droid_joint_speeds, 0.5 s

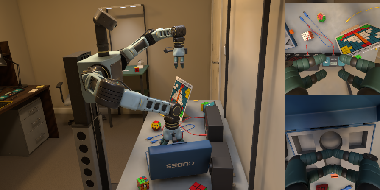R joints 99 60 -124 108 -94 64 36, 435 -277 82, 0 1 -100, -98 -21 0, 0, tips 19 -6 109, 19 7 109, -19 6 109, -19 -7 109. L joints 126 46 -106 101 -64 96 142, 450 188 369, 0 0 -100, 1 100 0, 23, tips 19 20 109, 19 -19 109, -19 -20 109, -19 20 109. Torso joints 721. Base. Camera 527 -1232 701, -21 92 -32, 98 19 -8

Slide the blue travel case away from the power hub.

[-0.03, 0.00, 0.03, -0.01, -0.01, 0.02, -0.02, 1.00, 0.000, 0.000, 0.000, 0.000, 0.000, 0.000, 0.000, 0.002, 0.000, 0.000, 0.000, 0.000, 0.01, 0.00, 0.00, 0.00, 0.01, 0.01, 0.00, 0.79, 0.000, 0.000, 0.000, 0.000, 0.000, 0.000, 0.000, 0.000, 0.000, 0.000, 0.000, 0.000, -0.003, 0.000, 0.000, 0.000]
